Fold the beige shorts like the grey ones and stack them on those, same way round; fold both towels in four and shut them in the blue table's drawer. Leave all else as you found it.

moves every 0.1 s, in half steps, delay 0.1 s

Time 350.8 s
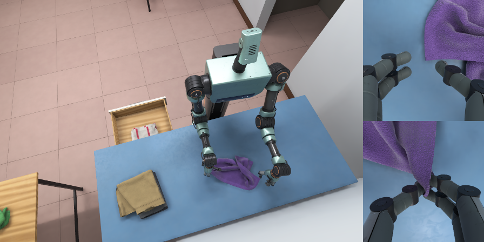C566 R532858314503599490471491405000t500495646i512507646m488506646e520814397 L625856299490599494421496561032t500525646i512475647m488476646e623801381

L488536500516490498500
L490526501510492499500
L494512503504496499500
L498502502
L500498502500500500500
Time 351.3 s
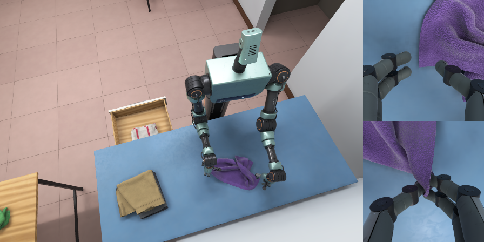C566 R533858314503599490471491405000t500495646i512507646m488506646e520814397 L623862298491600502418492556032t500525646i512475647m488476646e622797377

hold
hold
L500502502
R500498502 L500506502
L498512502
L498516502
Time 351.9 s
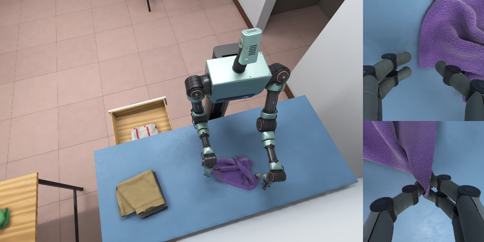C566 R533858314502599490471491405000t500495646i512507646m488506646e520814397 L623864298491600502418491556032t500525646i512475647m488476646e623797376

L498520502
L498522502
L498520502
L498518502
L498514502
